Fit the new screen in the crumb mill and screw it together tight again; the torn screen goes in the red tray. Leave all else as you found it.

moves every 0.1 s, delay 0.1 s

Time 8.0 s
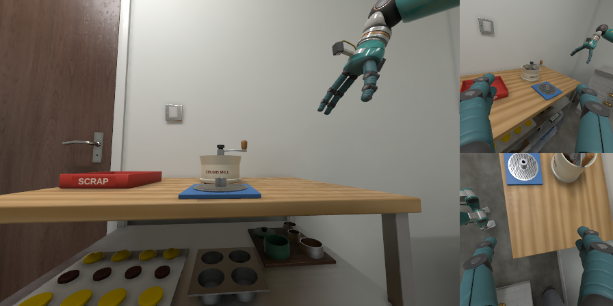C495 R574461346460590517502482598126t500425646i512574647m488574647e622439273 L424458288559507581581491442126t500575645i512426647m488426647e378523213 E475495

hold
R500497500 L500497500e499496497
R500490499e502495501 L501490499e496486491
R500481499501500500500e503489502 L501481499e495476488
R501475499e503484503 L500475499501500500500e495470489
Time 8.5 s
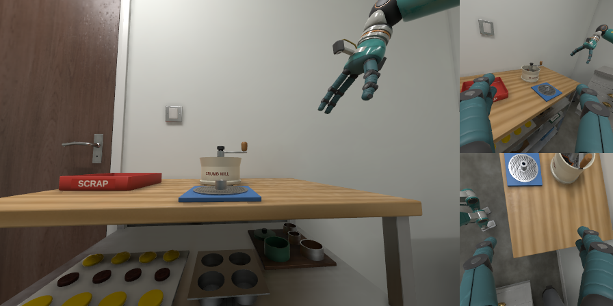C496 R574460349459590517502482598126t500425646i512574647m488574647e622440276 L424458291559507580581491442126t500575645i512426647m488426647e377522215 E475495

R501473499e502482504 L500472499e495469491
R500476500e501482504 L500476500e497472493
R500479500e502482502 L500479500e499475493
R500481500e502481501 L500481500e501477492
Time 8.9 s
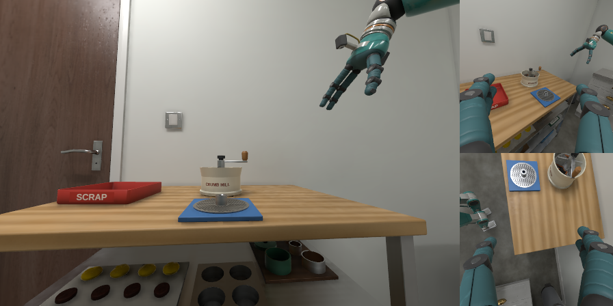C496 R572455346459590517500481598126t500425646i512574647m488574647e622439275 L423452286558506581582491443126t500575645i512426647m488426647e375515205 E475495

R500483501e502480500 L500483500e502478491
R499489502e502480499 L499490501499500500500e504482489
R499498502499500500500e501488499 L499499502e503491491
R499502501
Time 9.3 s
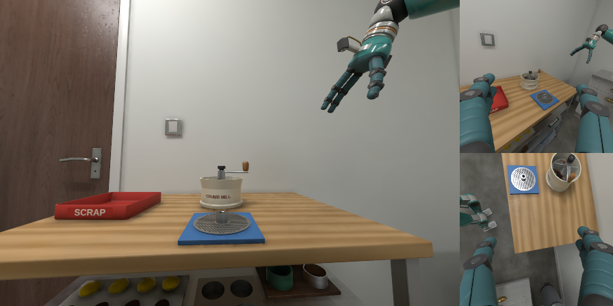C496 R575460343459590518502481598126t500425646i512574647m488574647e625442272 L425457285559507580581491442126t500575645i512426647m488426647e377517201 E475495

hold
L500498500
hold
E500523
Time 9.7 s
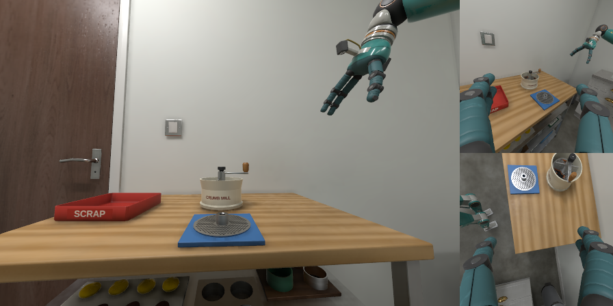C496 R575462343460590517502482598126t500425646i512574647m488574647e625442272 L425459286559507580581491442126t500575645i512426647m488426647e378518200 E475495

hold
hold
hold
hold
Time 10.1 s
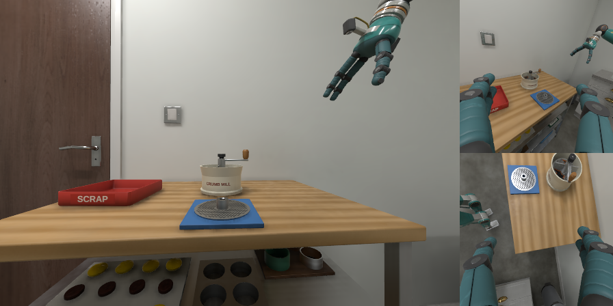C499 R573459344460590517502482598126t500425646i512574647m488574647e623439272 L423456287559507580581491442126t500575645i512426647m488426647e376515201 E475500

hold
B502500502
B510500513
B524502530
B537503545
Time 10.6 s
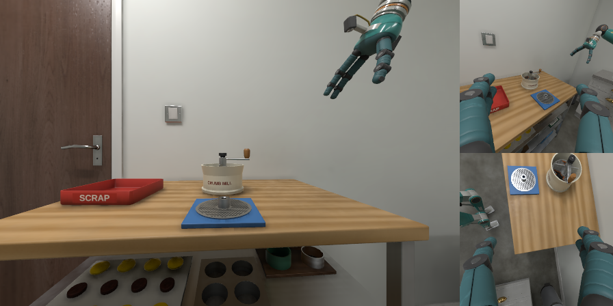C500 R572458344459590517501482598126t500425646i512574647m488574647e622439274 L422456286558507581581491442126t500575645i512426647m488426647e375515201 E475500

B543503551
B539503545
B526502531
hold
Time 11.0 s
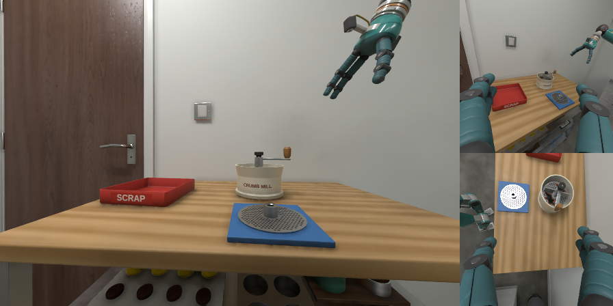C500 R572460346460590516501483598126t500425646i512574647m488574647e622440274 L422457288558507581581491442126t500575645i512426647m488426647e375516201 E475500

hold
hold
hold
hold
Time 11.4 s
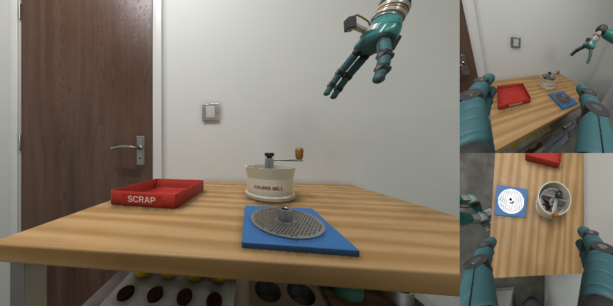C500 R574459341460590518502482598126t500425646i512574647m488574647e623439270 L424456285559507580580491441126t500575645i512426647m488426647e375515200 E475500

hold
hold
hold
hold
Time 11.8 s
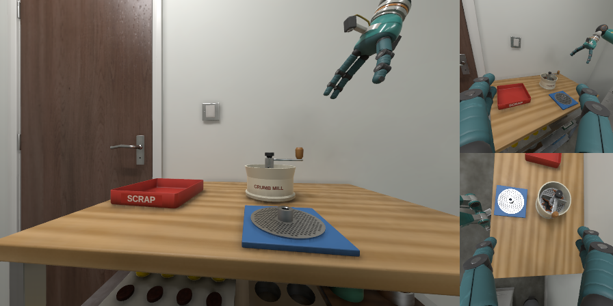C500 R574459342460590517502482598126t500425646i512574647m488574647e623439270 L423457285559507580580491441126t500575645i512426647m488426647e376515200 E475500

hold
Re501504503
Re503510507
Re504513509
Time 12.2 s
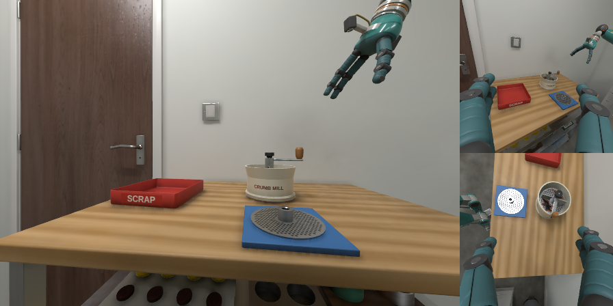C500 R574459342460590517502482598126t500425646i512574647m488574647e623440271 L423457285559507580580491441126t500575645i512426647m488426647e376515200 E475500

Re503512509
Re502511509
R500499500e501510508
R499499500e501508507
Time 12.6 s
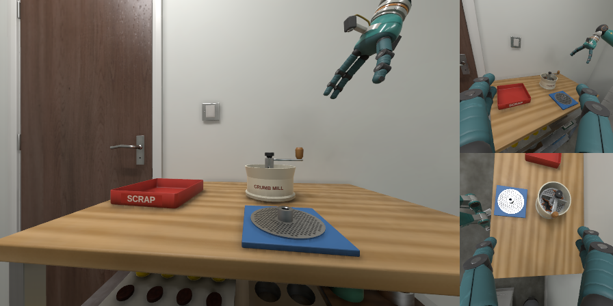C500 R574459342459590517502482598126t500425646i512574647m488574647e625445274 L423457285559507580580491441126t500575645i512426647m488426647e376515200 E475500

Re501508507
hold
R500500500e500507506
Re500508507
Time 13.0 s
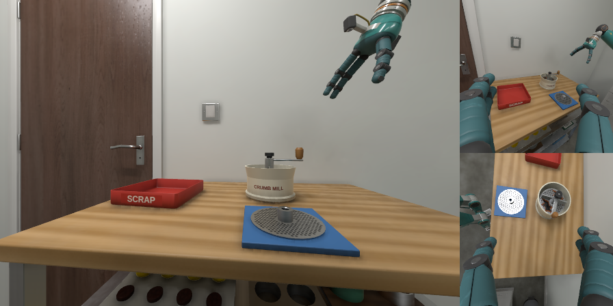C500 R574459342459590517502482598126t500425646i512574647m488574647e625448277 L423457285559507580580491441126t500575645i512426647m488426647e376516200 E475500

R499499500500501500500t500505500i500495500m500495500
R498500502498507501500t500512500i500488500m500488500
R495500505494514503500t500511500i500489500m500489500
R491501509489525505500t500510499i500490499m500490499
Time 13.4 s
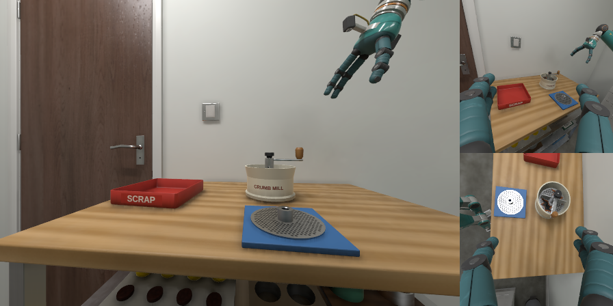C500 R573459342459590518507484598120t500431646i512568647m488568647e625450279 L423457285559507580580491441126t500575645i512426647m488426647e376515200 E475500

R488502512484535507500t500507499i500490499m500490499
R487502514482541507500t500506500i500489500m500489500
R487503514481543507500t500506500i500488500m500488500
R487503513481544506500t500506500i500487500m500487500
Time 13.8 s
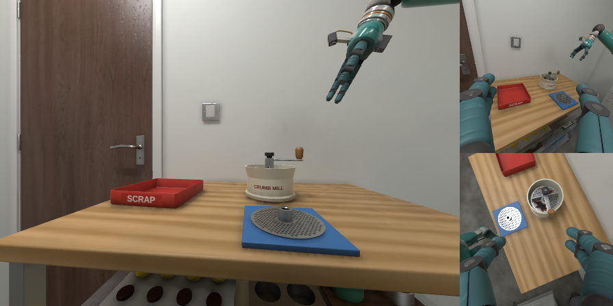C500 R569460347460590517552507585095t500442645i512554646m488554646e622449283 L423457285559507580580491441126t500575645i512426647m488426647e376515200 E475500

R487504513480545506500t500508500i500488500m500488500
R487505513480545505500t500508500i500488500m500488500
R487505513481545504500t500509500i500488500m500488500
R487505513482546503500t500509500i500489500m500489500
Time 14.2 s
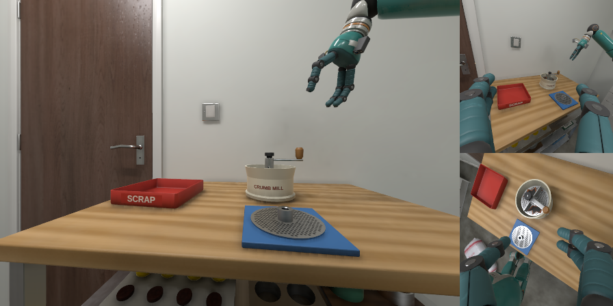C500 R563461353463591516590531531072t500450646i512540647m488540647e618449291 L423457285559507580580491441126t500575645i512426647m488426647e376515200 E475500

R488505512482546502500t500509500i500495500m500495500e486497516
R488506511483546502500t500510500i500496500m500496500
R488505511484546501500t500512500
R489508511484546500500t500504499i500495499m500495499
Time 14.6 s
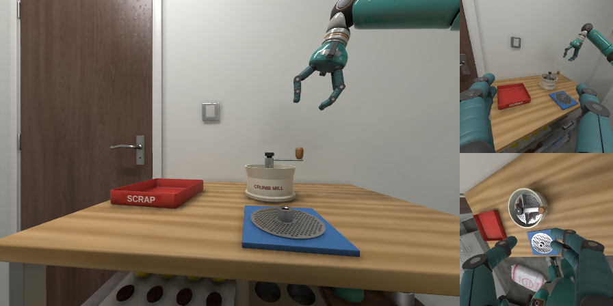C500 R558464358469594514585534460052t500461646i512531647m488531647e612448298 L423457285559507580580491441126t500575645i512426647m488426647e376515200 E475500

R488508511485546500500t500516496i500485497m500485497
R488508511486547499500t500504500i500497500m500497500
R488508511487548498500t500515497i500492498m500492498
R489508510489548498500t500496502i500508502m500508502
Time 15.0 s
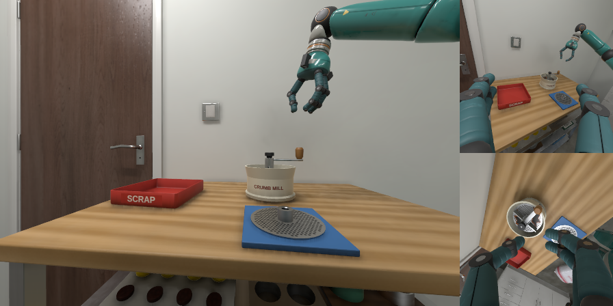C500 R553467363478597510538518409030t500474644i512521645m488521645e604448306 L423457285559507580580491441126t500575645i512426647m488426647e376515200 E475500

R489509510490548497500i500507501m500507501
R488510510491548497500e482496511
R487510510492548497500
R487510510493548497500
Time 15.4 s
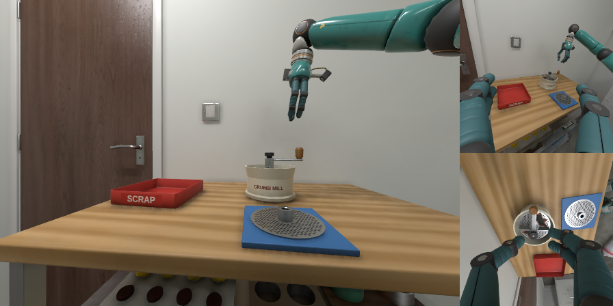C500 R549471367487599506469502405039t500472645i512527646m488527646e596447312 L423457285559507580580491441126t500575645i512426647m488426647e375515200 E475500

R488511510494548497500
R487511510495549497500
R487511510496549497500
R486512510497548498500
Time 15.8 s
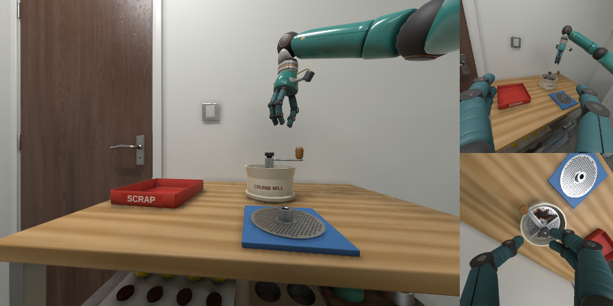C500 R543476371495600502414497449041t500471646i512528646m488528646e588447316 L423457285559507580580491441126t500575645i512426647m488426647e376515200 E475500

R486512510498548498500
R486512510499547498500e483498506
R486511509500543498500
R490508507500531499500
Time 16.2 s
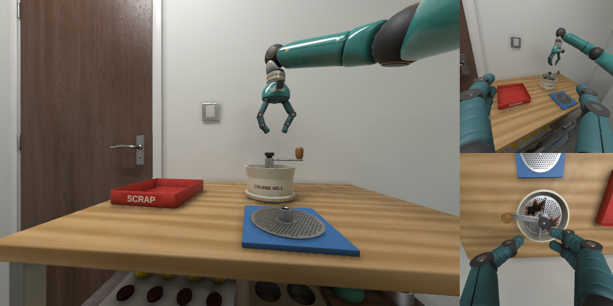C500 R537481376499600500402499518041t500471646i512528646m488528646e580447320 L423457285559507580580491441126t500575645i512426647m488426647e375515200 E475500

R494506504500520500500
R498505502500510500500
R499505501
hold
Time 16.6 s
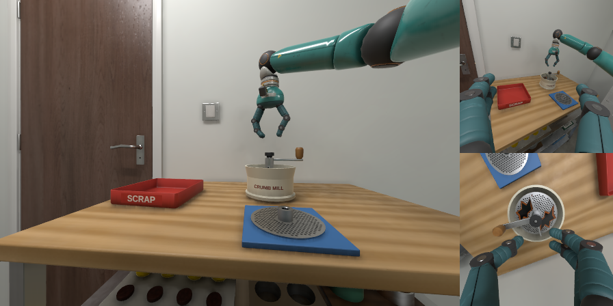C500 R534484378500600500413500549041t500471646i512529646m488528646e577448321 L423457285559507580580491441126t500575645i512426647m488426647e376515200 E475500

R500501500
hold
hold
R499502495500497500500
R497505490500495500500
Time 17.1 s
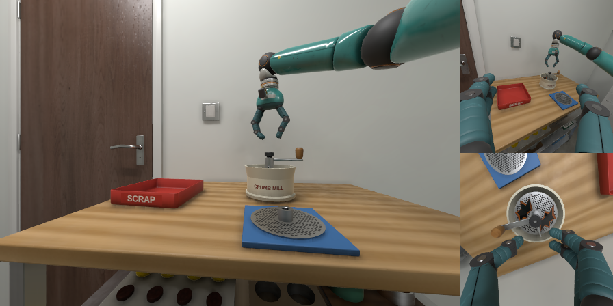C500 R534484378500600500413500549041t500471646i512529646m488528646e577448321 L423457285559507580580491441126t500575645i512426647m488426647e375515200 E475500

R497517489500495501500
R498529491500496501500
R499530495
R500522499500499500500
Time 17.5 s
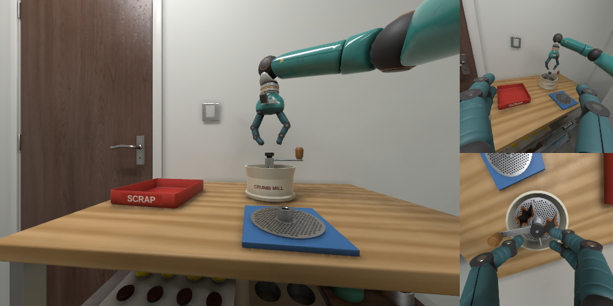C500 R533492374500600500410500543041t500471646i512529646m488529646e582451321 L423457285559507580580491441126t500575645i512426647m488426647e376515200 E475500

R500515500
R500510500
hold
hold
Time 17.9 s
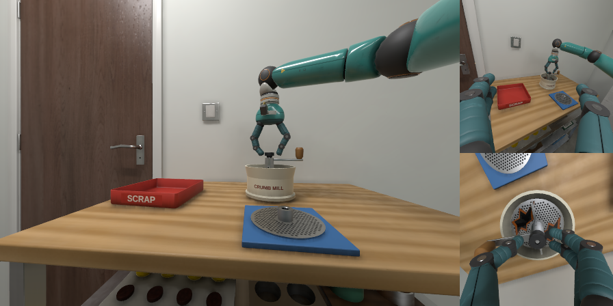C500 R533499374500600500409500543041t500471646i512529646m488529646e583453321 L423457285559507580580491441126t500575645i512426647m488426647e376515200 E475500

R500500500
hold
Rt500504500i500496500m500496500
Rt500512500i500488500m500488500
Rt500512500
Rt500505500i500496500m500496500
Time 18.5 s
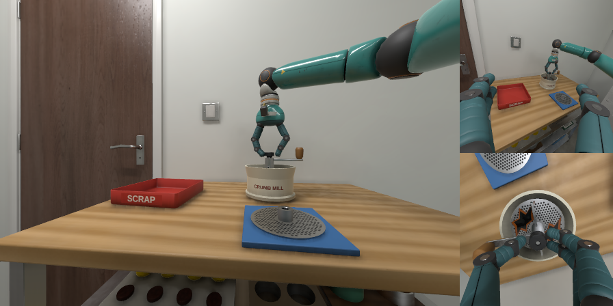C500 R533499374500600500410500543028t500478646i512522647m488523647e584453321 L423457285559507580580491441126t500575645i512426647m488426647e375515200 E475500

Rt500507497i500496498m500494498
Rt500519491i500488495m500485494
Rt500529484i500479490m500476489
Rt500526486i500482492m500477490
R500499500500499500500t500525488i500483494m500477491
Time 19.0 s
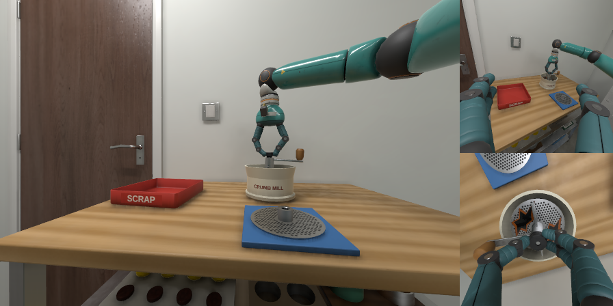C500 R533499374500600500409500543019t500482644i512516645m488521646e584453321 L423457285559507580580491441126t500575645i512426647m488426647e375515200 E475500

R500498500500494500500i500484494
R500498501500488500500
R500498501500479500500t500526487i500482493m500475490
R500498502500469500500t500530484i500480492m500473489
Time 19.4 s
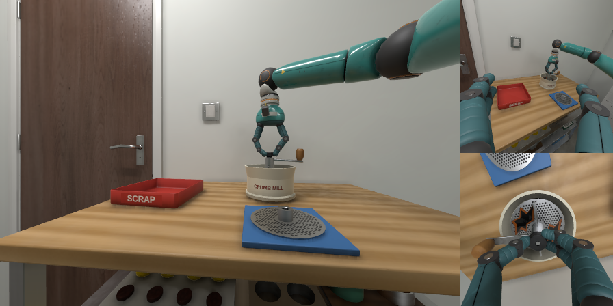C500 R533499374500600500406500535019t500482644i512516645m488521646e584454321 L423457285559507580580491441126t500575645i512426647m488426647e375515200 E475500

R500498503500458500500t500533481i500478490m500470487
R500498503500450500500t500534479i500477489m500469486
R499498503500446500500
R498498503500445500500m500469485e498499500
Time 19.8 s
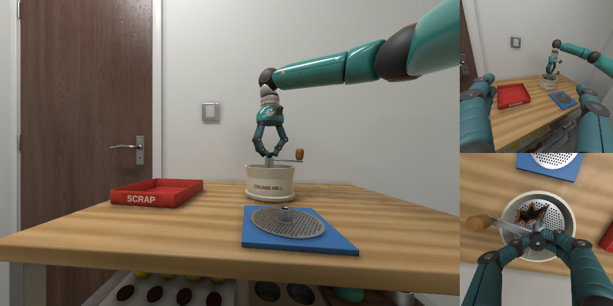C500 R533499374500600500402500478017t500483644i512514645m488520646e583455321 L423456285559507580580491441126t500575645i512426647m488426647e375515200 E475500

R497498503500446501500
R496498502500446501500
R496498501501445500500
R495498501501445500500
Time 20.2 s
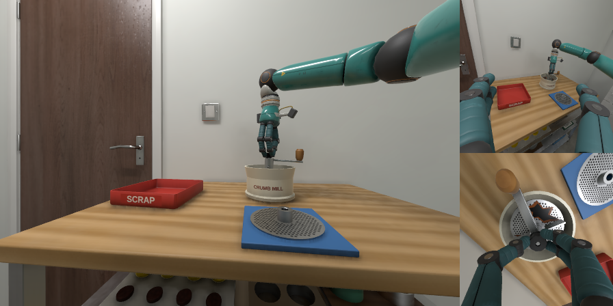C500 R534500374500600499447499415017t500483644i512514645m488520646e583455321 L423457285559507580580491441126t500575645i512426647m488426647e375516200 E475500

R495498500500445501500
R495498499500445501500
R494498498500445500500
R495498497500445500500e497498501
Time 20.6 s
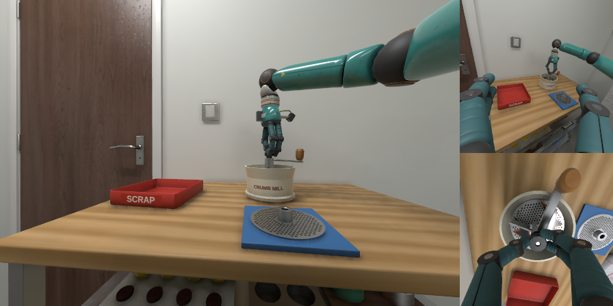C500 R534500375500600500524500403017t500483644i512514645m488520646e583457322 L423457285559507580580491441126t500575645i512426647m488426647e375516199 E475500

R495498496500445500500
R496498495500444500500
R496498495499445500500
R497498494499446500500
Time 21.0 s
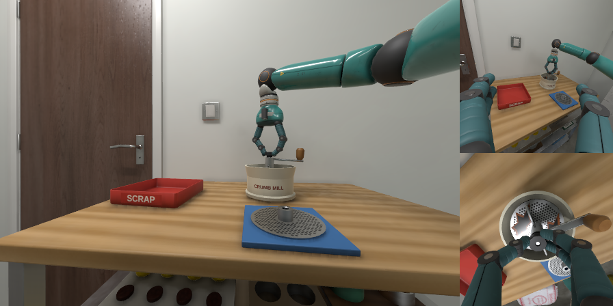C500 R533499375500600501587500450017t500483644i512514645m488520646e582456322 L423457285559507580580491441126t500575645i512426647m488426647e375515199 E475500

R498498494499445500500
R499498494499445500500
R500498495499445500500
R501498494499445500500e503499498
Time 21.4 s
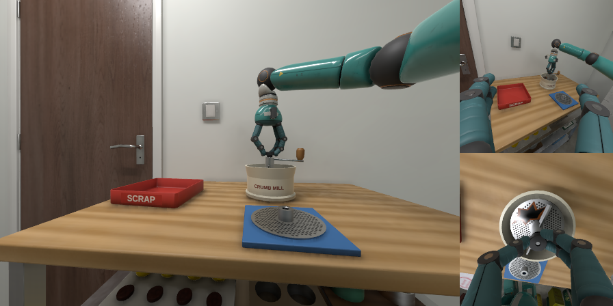C500 R532499375500600500596500527017t500483644i512514645m488520646e582458322 L423457285559507580580491441126t500575645i512426647m488426647e376515199 E475500

R502498494499446500500e504497497
R503498495499446500500
R504498496499445500500
R504498497500445500500
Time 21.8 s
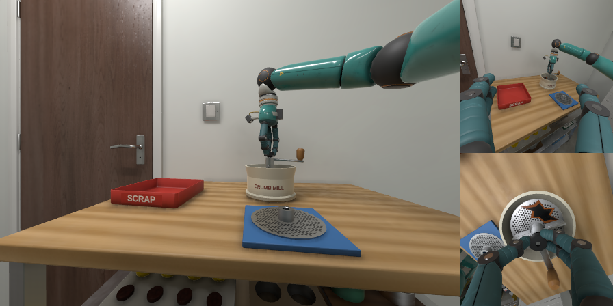C500 R532499374500600500548500588017t500483644i512514645m488521646e583458322 L423457285559507580580491441126t500575645i512426647m488426647e376515199 E475500

R504498498500446500500
R505498499500449499500t500533480i500479490m500468484
R504498500499457499500
R504498500499468500500
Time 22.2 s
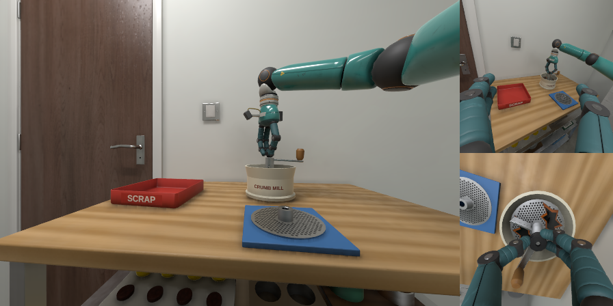C500 R532499374500600501471499596017t500483644i512514645m488520646e583459322 L423457285559507580580491441126t500575645i512426647m488426647e376515200 E475500

R504498501500483500500
R503498501
hold
hold
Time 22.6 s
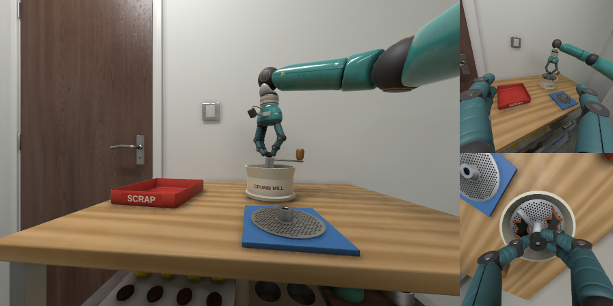C500 R532499373500600500444500583017t500483644i512514645m488520646e583459322 L423457285559507580580491441126t500575645i512426647m488426647e376515200 E475500

Rt500518492i500489496m500483494
Rt500501500i500499500m500499500
R503498501500502500500t500499500i500501500m500501500
R503499501500506500500t500498500i500502500m500502500
R502499501500520500500t500497499i500503499m500503499
R502500500500534499500
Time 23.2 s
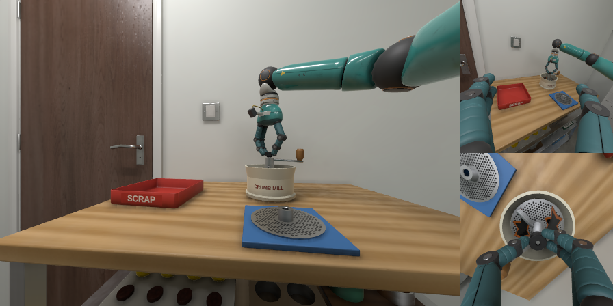C500 R533499374499600500447499585023t500480645i512517646m488523647e583459322 L423457285559507580580491441126t500575645i512426647m488426647e376515200 E475500

R501500500500544499500i500502500m500502500e499497499
R501501500500550500500i500501499m500500501
R501500500500553500500m500499500
R500501500500553500500i500499499m500499500
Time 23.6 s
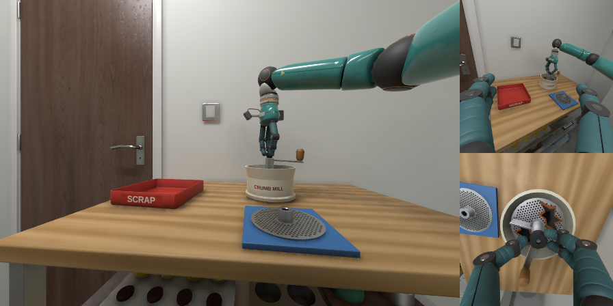C500 R533499374500600500504500600028t500478644i512520645m488525646e583459322 L423457285559507580580491441126t500575645i512426647m488426647e376516199 E475500

R499500500500552500500
R500500500500552500500i500498500e499496499
R500500500500552500500i500497500
R500500500500552500500
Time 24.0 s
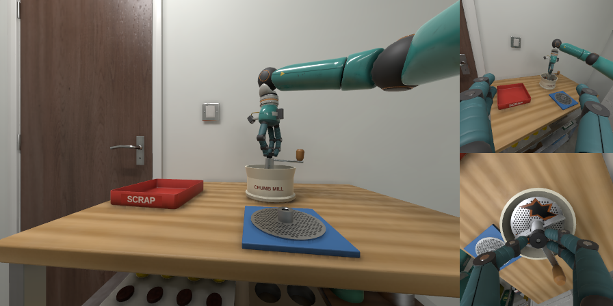C500 R532499374500600500573500568028t500478644i512521645m488524646e583458322 L423457285559507580580491441126t500575645i512426647m488426647e376516199 E475500

R500501500500552500500
R499499501500552500500i500497500
R499499500500552500500
R500499500500552500500i500497499e500496499 Le499500500
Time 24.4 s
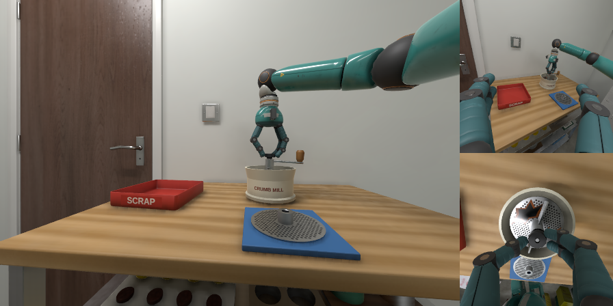C501 R534500376500600500600500499027t500478644i512520645m488524646e584458324 L425457287559507580581491442126t500575645i512426647m488426647e378516201 E475500

R500499500500552500500i500497499
R500499500500552500500
R500499500500552500500
R500500500500552500500
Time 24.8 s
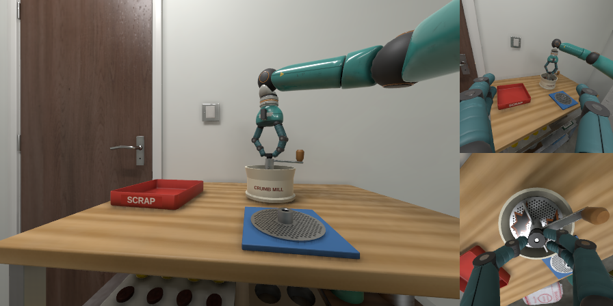C500 R533500374500600500571500429027t500477644i512519645m488524646e582457322 L423457285559507580580491441126t500575645i512426647m488426647e376516199 E475500

R500500500500552500500
R500500500501552500500
R500500500500552500500e500494498
R501500500500552500500
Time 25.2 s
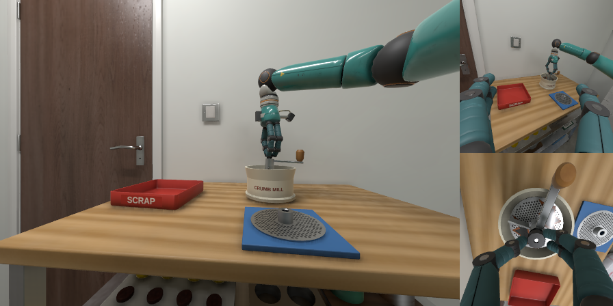C500 R533500374500600500502500400027t500477644i512518645m488524646e583457322 L423457285559507580580491441126t500575645i512426647m488426647e376516199 E475500

R501500500500552500500
R500499500500552500500i500499500
R501500500500552500500
R500500499500550500500t500501501i500500499
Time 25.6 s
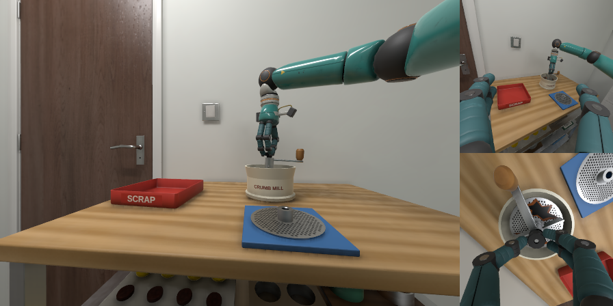C500 R533499374500600500431500427027t500477644i512518645m488524646e583455321 L423457285559507580580491441126t500575645i512426647m488426647e375515200 E475500

R500500500500542500500t500501500i500500499
R500500500500531500500
R500500500500518500500
R501500500500508500500i500501501
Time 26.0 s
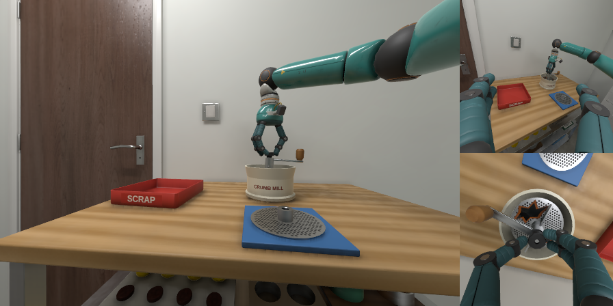C500 R533499374500600500402500480027t500478644i512518644m488524646e583454321 L423457285559507580580491441126t500575645i512426647m488426647e375515200 E475500

hold
R500500500
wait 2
Rt500502501i500498501m500492500
R500500500500498500500m500490500
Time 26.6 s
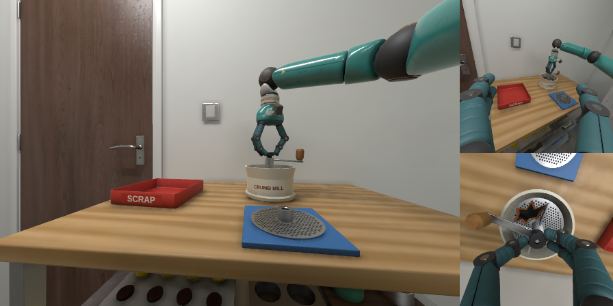C500 R533499374500600500401500487027t500478644i512520645m488524646e583454321 L423457285559507580580491441126t500575645i512426647m488426647e376515200 E475500

R500500500500497500500t500502501m500495500
R500501500500494500500t500503499m500498499
R501501500500486500500t500513495i500491497m500491496
R500500501500476500500t500522490i500484493m500483493
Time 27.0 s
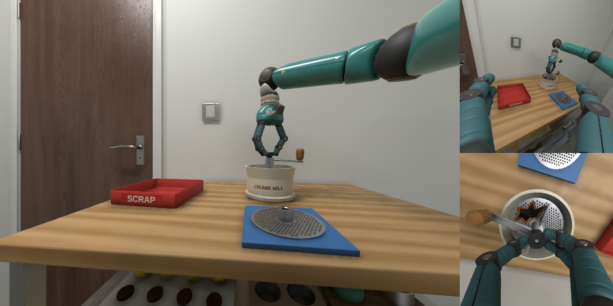C500 R533499374499600500402499480023t500479645i512519646m488520647e583454321 L423457285559507580580491441126t500575645i512426647m488426647e376515200 E475500

R500500501500463500500t500524489i500482492m500480492
R499500501500453500500t500522491i500484494m500481493
R499499501500448500500t500522490i500484494m500481493e499500500
R498500501500447500500t500517493i500488496m500485495
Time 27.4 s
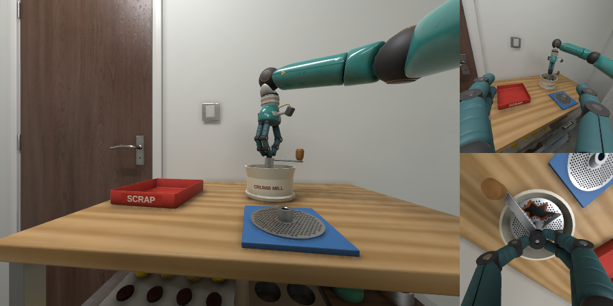C500 R533499375500600500429500430019t500481644i512517645m488519646e583455321 L423457285559507580580491441126t500575645i512426647m488426647e375515200 E475500

R498500500500446500500t500518492i500487495m500484494
R498499500500447500500t500517493i500487496m500485495
R497500499500447500500t500520492i500485495m500483494
R497500499500446500500t500522490i500483494m500481493e499499500
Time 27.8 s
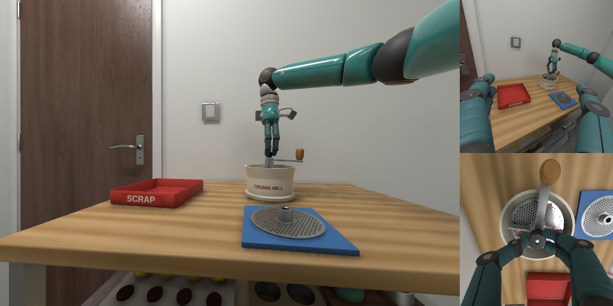C500 R533499375500600500500500400020t500481644i512517646m488519646e583456322 L423457285559507580580491441126t500575645i512426647m488426647e375515200 E475500

R497500499500446500500t500524489i500483493m500480492
R497500498500447500500
R497500498500447500500
R498500497500446500500
